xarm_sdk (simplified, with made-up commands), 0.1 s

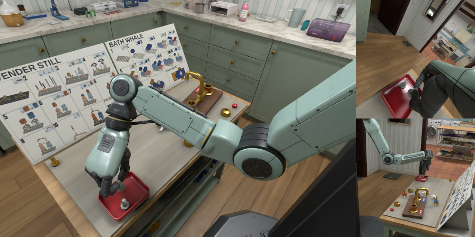R 542 -201 68, 2 3 -100, 58 82 4, 0, tips 22 40 129, 25 66 131, 8 54 76, -13 52 67. Base. Camera 466 115 561, -20 -73 -65, -97 23 4
arm.set_servo_cartesian([541.9, -200.8, 68.2, 177.8, -0.1, 144.7])
arm.set_gripper_position(3)
arm.move_thumb(22.3, 40.3, 128.6)
arm.move_index(24.7, 65.8, 130.6)
arm.move_middle(8.3, 53.8, 76.2)
arm.move_ring(-13.4, 51.9, 67.0)
base.move(0.0, 0.0, 0.0)

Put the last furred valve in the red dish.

arm.set_servo_cartesian([541.9, -203.1, 49.1, 177.8, 0.0, 144.5])
arm.set_gripper_position(2)
arm.move_thumb(23.2, 47.2, 126.1)
arm.move_index(25.9, 58.7, 126.9)
arm.move_middle(8.3, 54.0, 76.2)
arm.move_ring(-13.4, 51.9, 66.9)
base.move(0.1, 0.0, 0.0)
